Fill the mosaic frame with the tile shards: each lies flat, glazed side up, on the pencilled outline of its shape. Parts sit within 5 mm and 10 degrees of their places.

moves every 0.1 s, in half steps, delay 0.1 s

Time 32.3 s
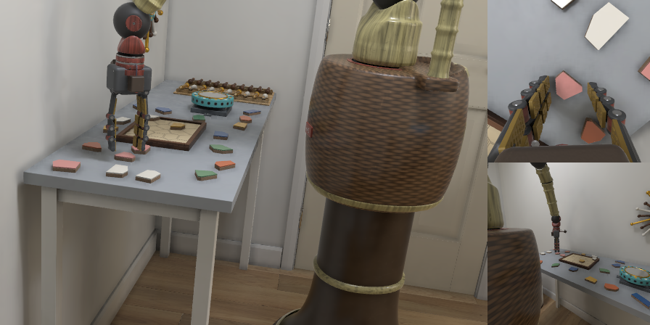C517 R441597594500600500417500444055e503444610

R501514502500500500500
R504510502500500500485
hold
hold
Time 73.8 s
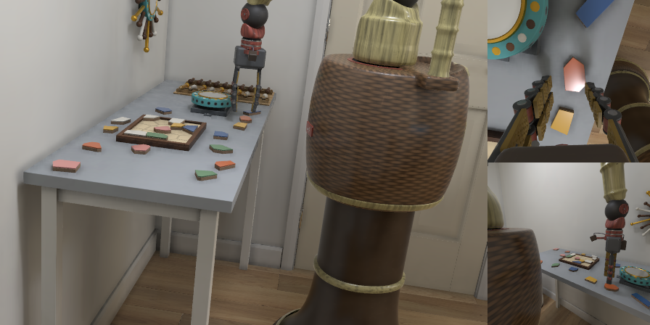C517 R513595715500600498599500511048e538427691

hold
hold
hold
R501508502500498500500
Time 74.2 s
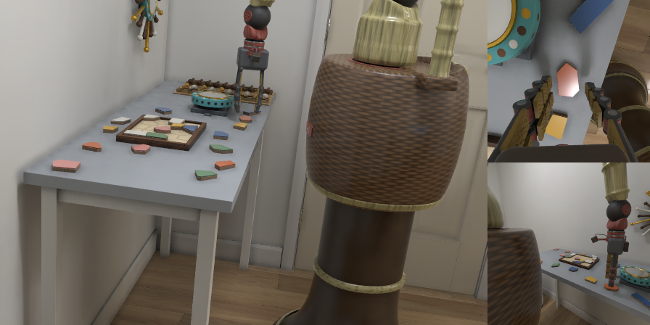C517 R514595717500600499599500512048e538427692

R500518503
R501524502
R500520500
R503514498
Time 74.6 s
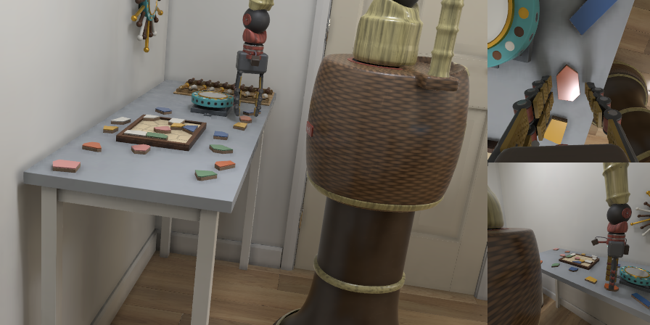C517 R514599717500600499599500513048e537430694

R503508498500500500484
hold
hold
hold
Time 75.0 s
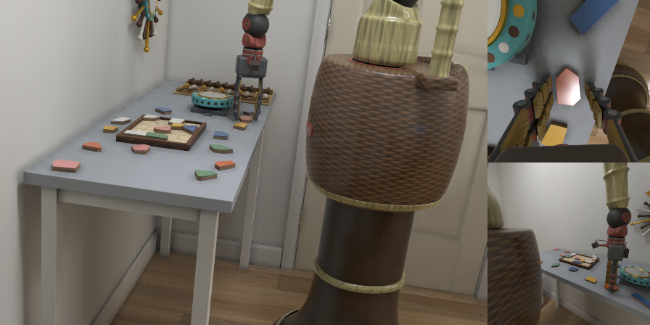C517 R514602717501600498599500513048e536432695

hold
hold
hold
hold
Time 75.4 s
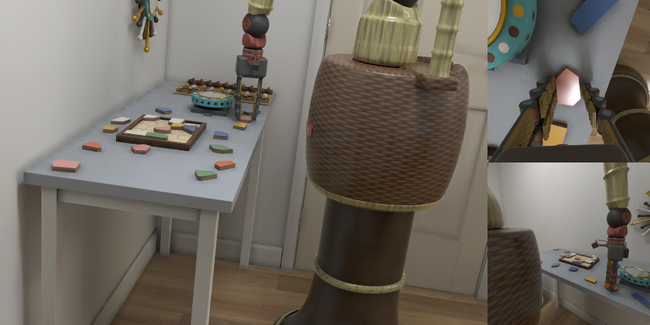C517 R514601717501600499599500513035e536432695

R502494499
R502476499501500502497
R500458497501498502497
R497456490500490500497
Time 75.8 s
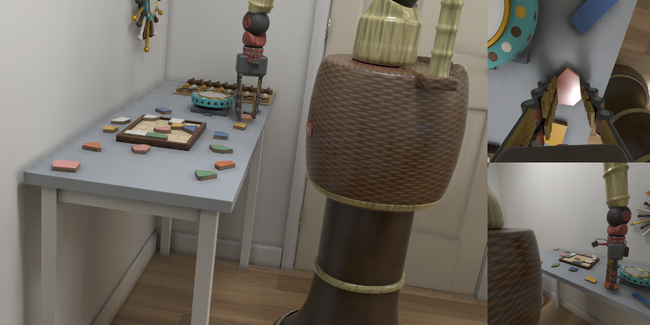C517 R514599717500600499599500513035e536431695

R488470479500478500497
R476482463500462500497
R466488450500448500497
R460490442500436500500
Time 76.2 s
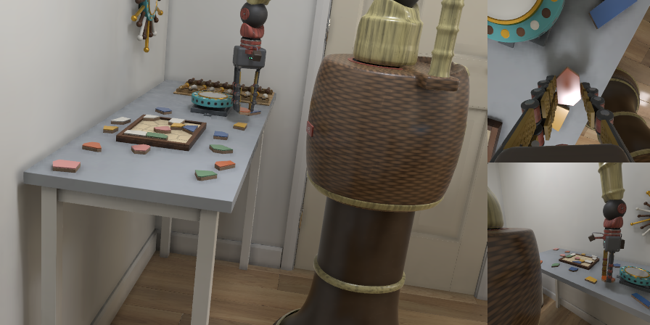C517 R511594712500600499595500532035e537426689

R459490438500432500500
R459490435500430500500
R459488435500430500500
R458486436498430501500
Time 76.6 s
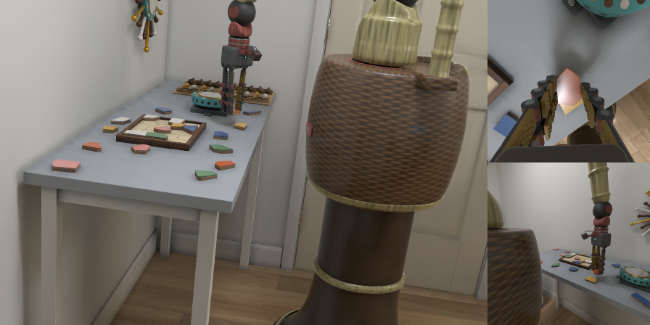C517 R502592699501600500568499573035e531425680

R457484435498430501500
R457488435500430503500
R458494434500430503500
R459498435500430500500
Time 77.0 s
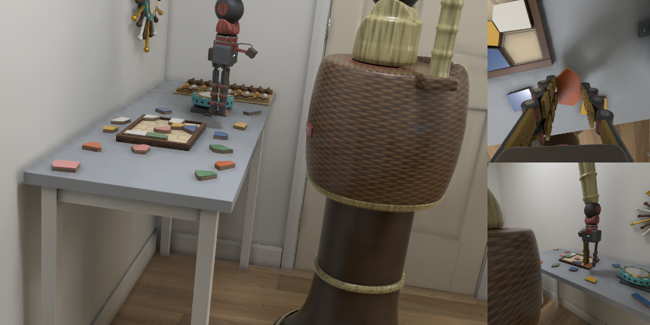C517 R493590686500600500523500597035e526423670

R458498436500430500500
R458496436498430501500
R458496436498430501500
R458496436498430501500
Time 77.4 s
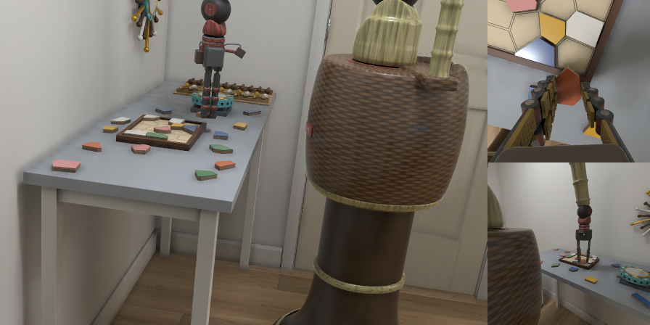C517 R484590673501600500472500596035e520424661

R457496435500430500500
R457494435500430500500
R458496434498430501500
R458496436498430501500
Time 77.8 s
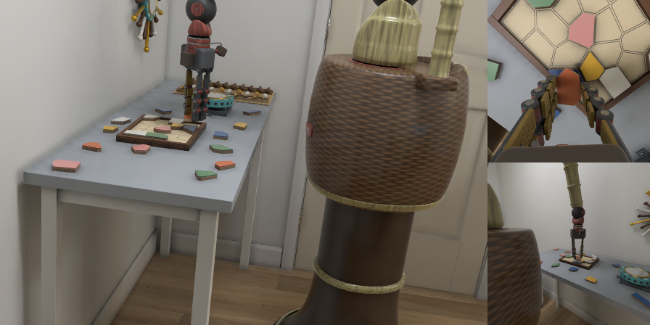C517 R474590659501600501429500570035e516425651

R459498438498432501500
R462500441498436501500
R468504449498444501500
R476512463500458503500
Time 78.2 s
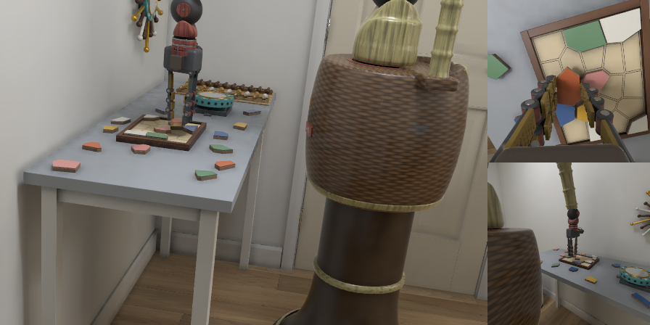C517 R466591647501600500404501529035e512427643

R486518475501472502500
R494512489500486500500
R498500497
hold
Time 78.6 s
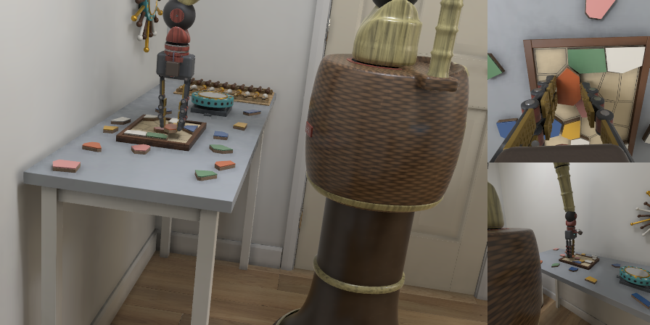C517 R462594642501600501401501512035e509431639

hold
hold
hold
R501498502
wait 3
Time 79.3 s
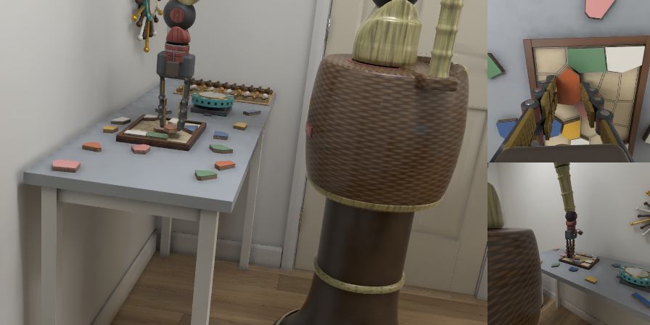C517 R463594642501600500401500512035e509431639

R502500503498498501500
R502502503
R504506502500498500500
R503510500
R503514500
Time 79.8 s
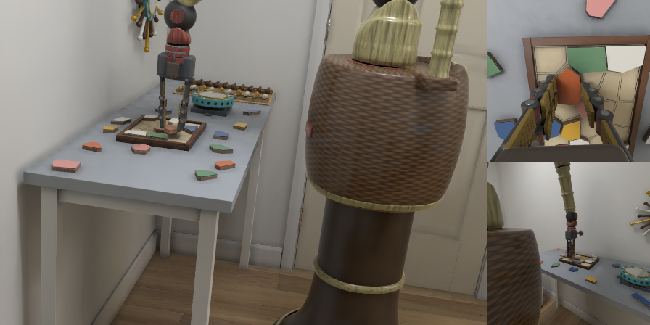C517 R463595643500600500401500511035e509431640

R502514499
R500508500
R501504502500500500507
hold
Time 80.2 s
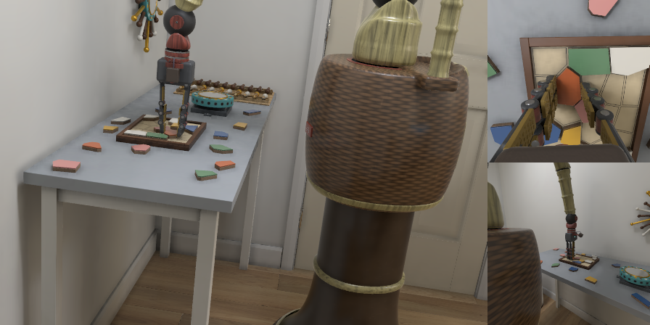C517 R463598643500600500401500511035e507434640

R503498500
hold
hold
hold
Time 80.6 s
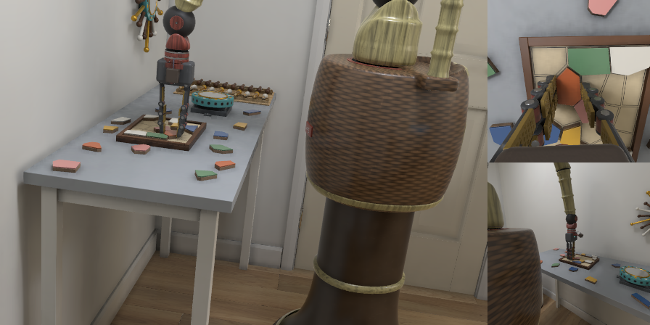C517 R463599643501600500401501511037e507434640

R502494499
R502482499
R502468503500500500497
R510466515500502500500
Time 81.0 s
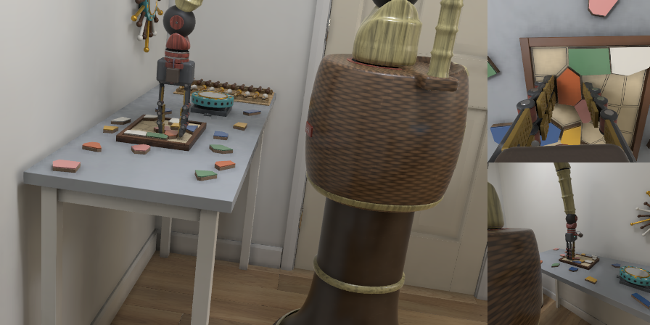C517 R463598643501600500401501511042e507433640

R519472528500504500500
R532482551500508500500
R541490572500514500500
R552496586500516500500
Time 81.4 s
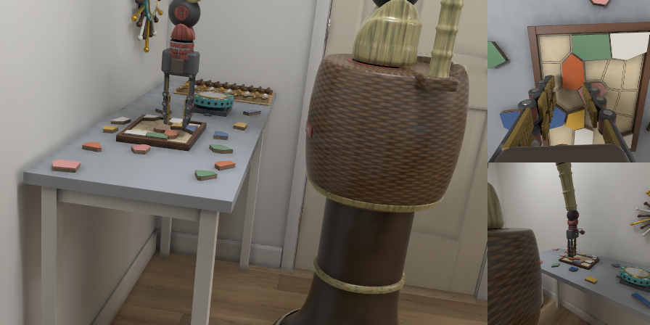C517 R466592648500600500401500514039e511428643

R553498593500516500500
R554496595500516500500
R556494594500518500500
R556490594502518499500
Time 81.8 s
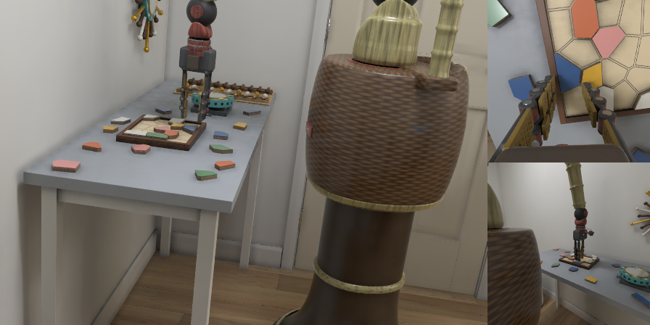C517 R477592667500600499403500525039e516427656

R557488592502516499500
R556484591502516499500
R556480591503516500500
R554474592503516500500
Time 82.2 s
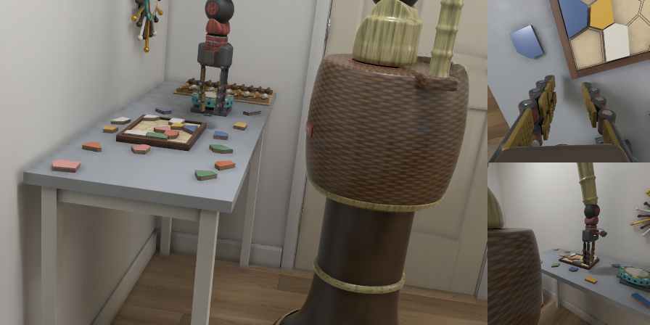C517 R488590686500600498407501537039e524424669

R556472594502518499500
R556470594502518499500
R556470594502516499500
R554476592502516499500
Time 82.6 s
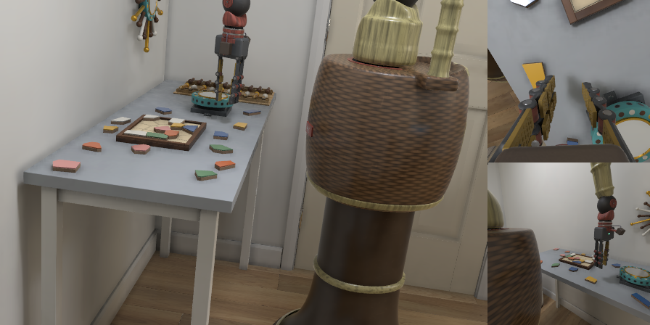C517 R499585706499600499412500548039e534421680

R554482592503516498500
R556490594503516498500
R554492592502518499500
R551500585502516499500
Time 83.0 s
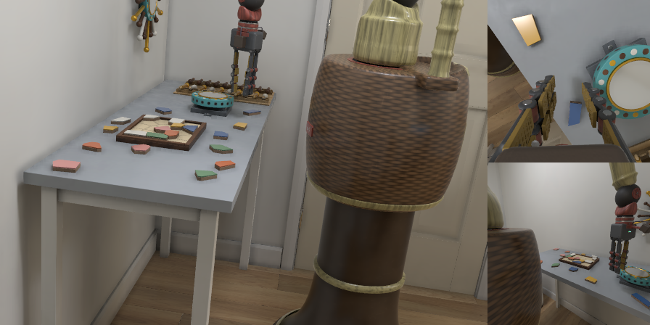C517 R510582725500600499419500558039e543421690

R546508575502514499500
R535528554502510499500
R521546537502506499500
R510556515
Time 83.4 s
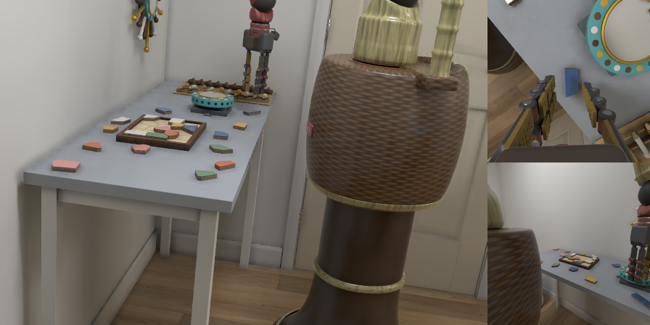C517 R519585741500600499425501566039e549425699

R502550503
R502528496503500500500
R503508498
hold
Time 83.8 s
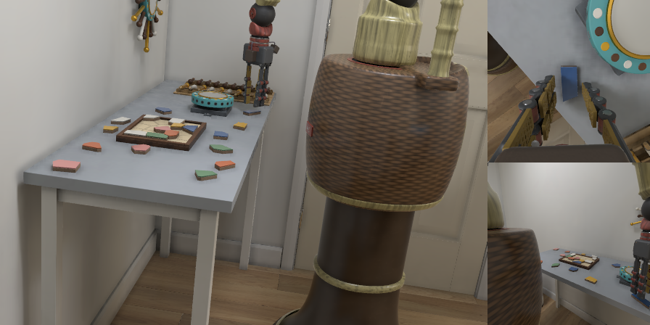C517 R520595743501600499426501567039e546433704

hold
R500506500
R498518501500498500500
R498524501
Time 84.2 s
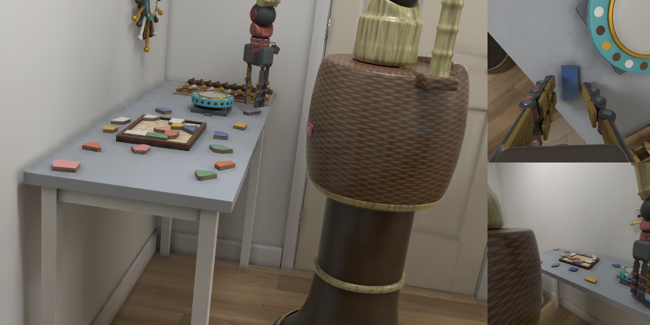C517 R520596744500600500426500567039e546433705

R500520500
R502514499
R502506499501500502485
R502502499
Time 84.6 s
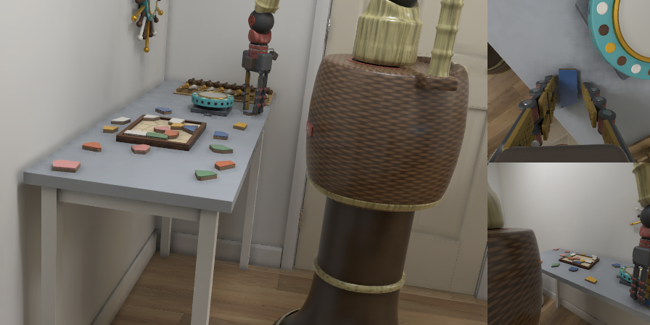C517 R519601744500600499425501566039e545437707

hold
hold
hold
hold
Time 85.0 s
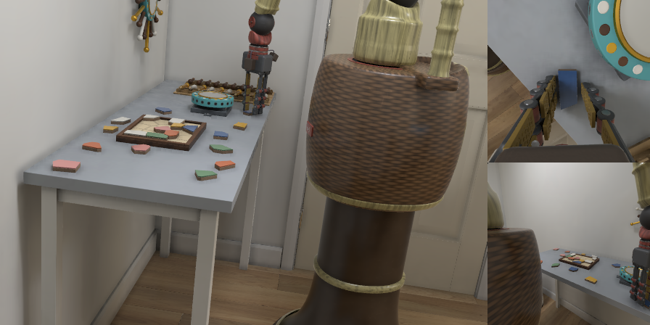C517 R519602744500600500425500566034e545438707

hold
hold
R503492498500500500496
R503474498
R502452499
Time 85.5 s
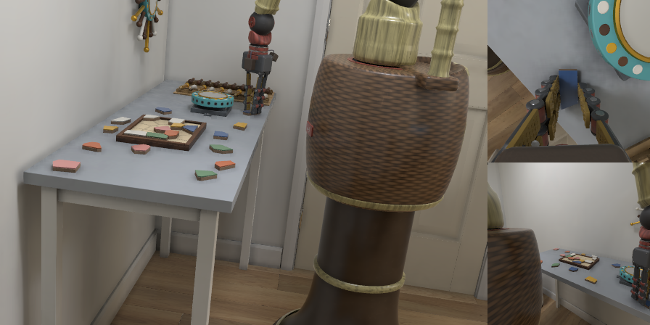C517 R519602744500600500425500566026e545438707

R502432499
R499424496500502500500
R492424486499510498500
R478434472499520498500
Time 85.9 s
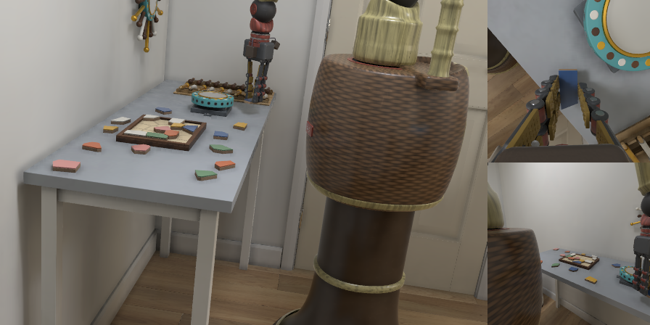C517 R519590744500600500425500566026e548428702

R459458451497536500500
R443480430498552501500
R433496418500562500500
R428500411500566500500
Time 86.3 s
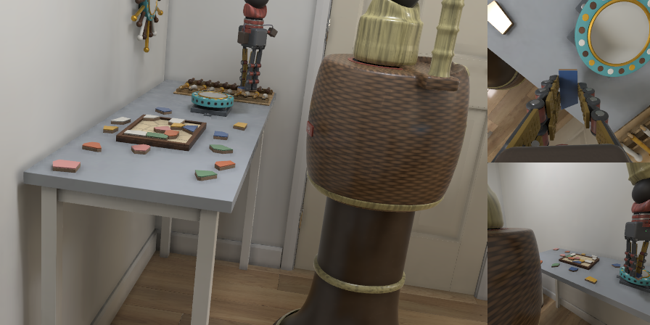C517 R511581734501600499444501583026e545422693

R426500408498568501500
R426500408500568503500
R427504410500568503500
R427512410498568501500
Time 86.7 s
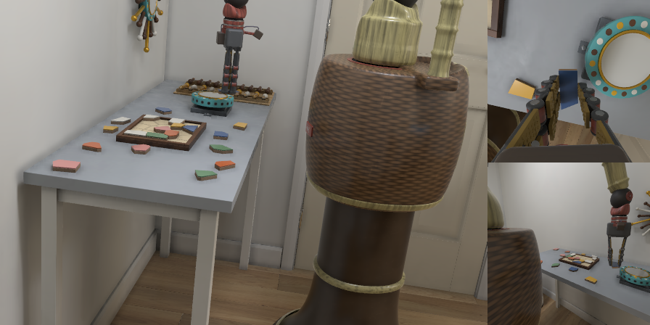C517 R496581716501600500489500599026e535421682

R424522410497570502500
R424526410497570502500
R426524408498568501500
R426520408498568501500
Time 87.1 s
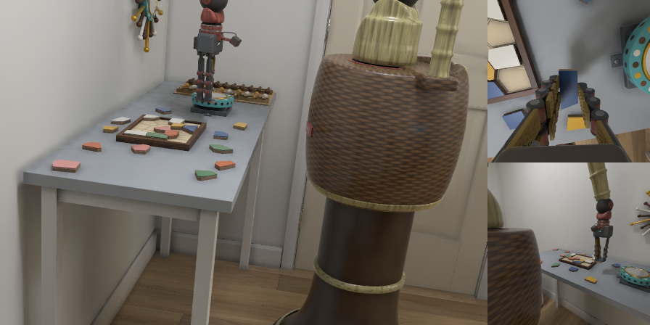C517 R480586697501600500537500593026e524425672

R426514408500570503500
R426508408500570503500
R424502410500568503500
R425500411498568501500
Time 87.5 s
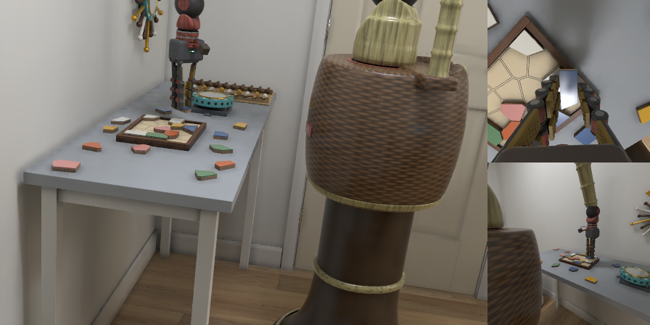C517 R464589679502600500577499564026e514430661

R425498411498568501500
R427496410498568501500
R432498416500564503500
R438504427500556503500
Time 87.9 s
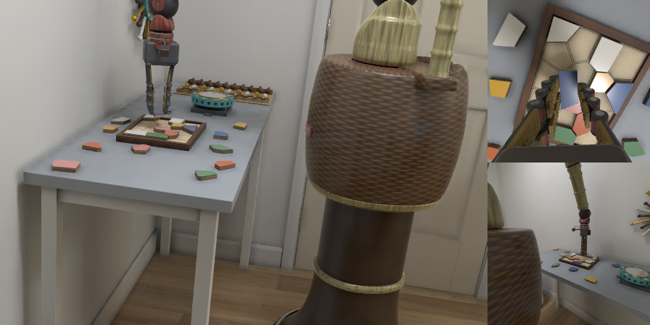C517 R449590660502600500598498520026e507434649

R457516445498542501500
R473524465498528501500
R489516486
R498502497
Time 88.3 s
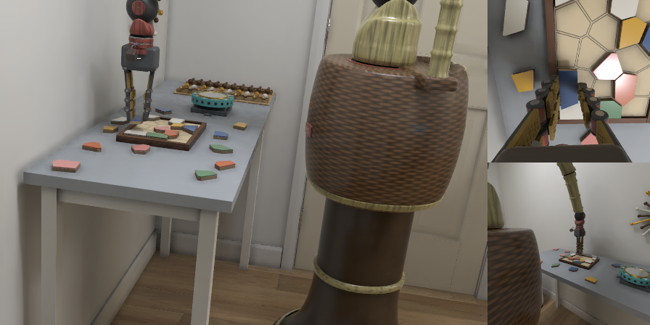C517 R439593648502600500599498488026e502440642

R503496500498500501500
hold
hold
R500500500
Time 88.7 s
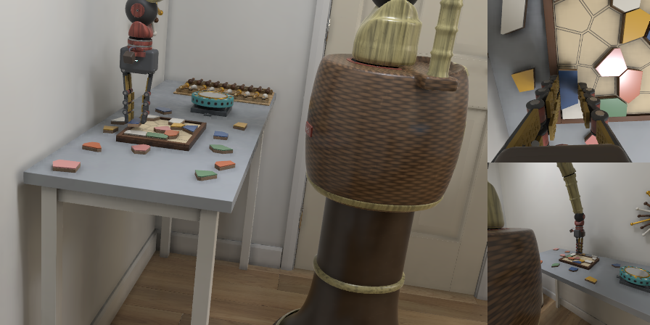C517 R438594647501600499599499487026e501441642

R500502500
R503506500
R503510500
R503512500
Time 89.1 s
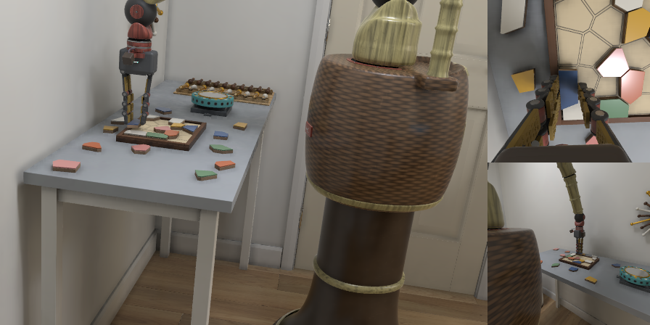C517 R438595647501600499599499487026e501442642

R500512500
R500508500
R503504500501500502510
R503500500501500502506
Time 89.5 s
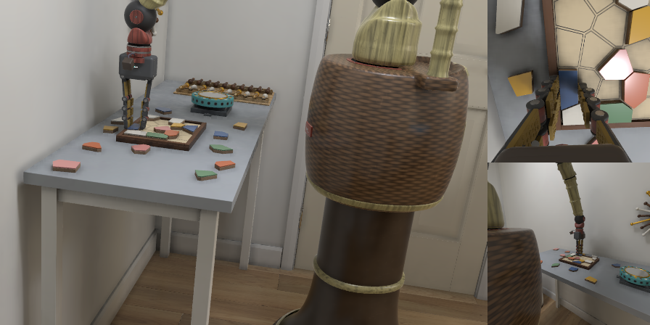C517 R438598647501600499599499487026e500444642

hold
hold
hold
hold
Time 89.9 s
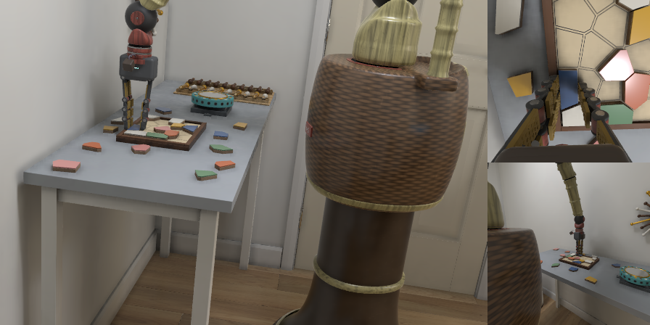C517 R438599648501600500599499487029e500444642

R502494499
R502484499
R502474499500500500520
R498470491500492500500
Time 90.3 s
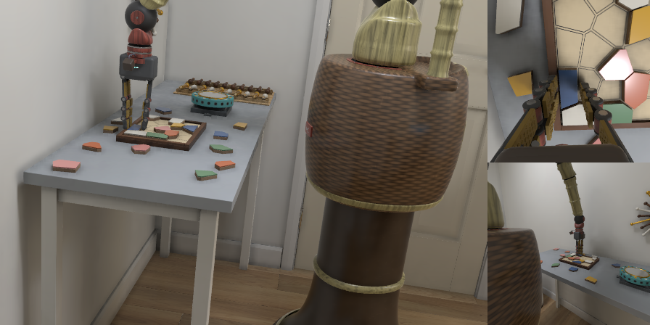C517 R438598647501600500599499487032e500444642

R494474482500482500500
R485482468500466500500
R480488458500454500500
R477490447500444500500
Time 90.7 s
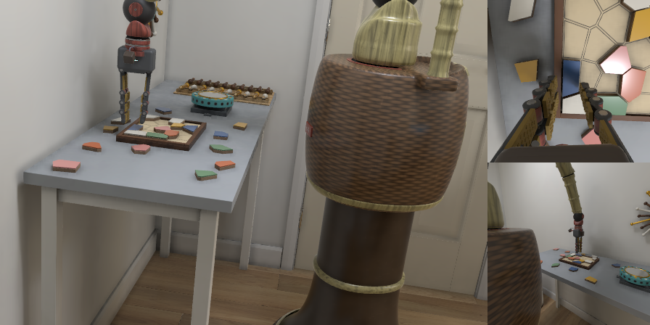C517 R436593644501600500600499500032e501441640

R474492444500440500500
R474492441500438500500
R476494443500438500500
R474496444498438501500
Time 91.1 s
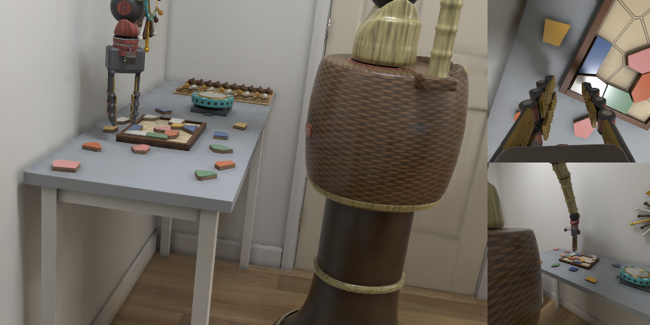C517 R431592633501600500591499541042e499443633

R474496444498438501500
R474498444500438500500
R474502444500438500500
R476506450500444500500
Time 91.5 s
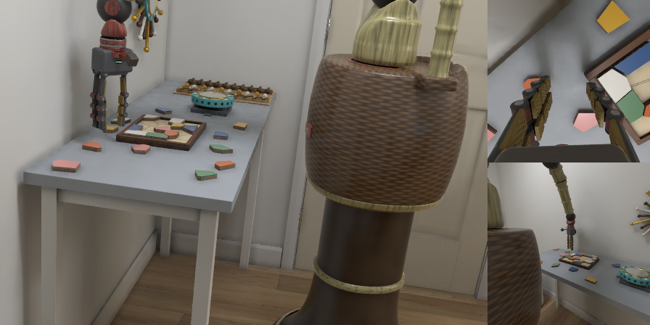C517 R425592621501600501564499577052e497446626

R478510456498450501500
R485510468498462501500
R492508481498476501500
R497502492500490500500
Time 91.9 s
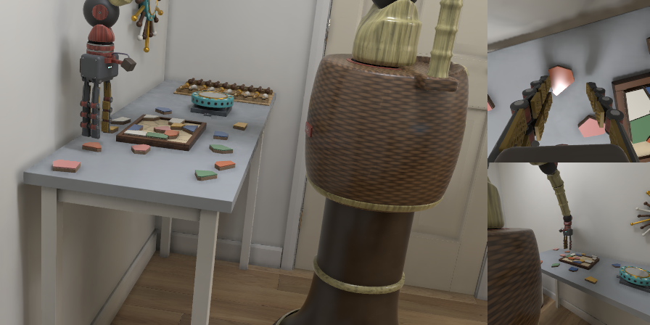C517 R420595611501600501532499595052e495451620

hold
R501496502498500501500
hold
hold
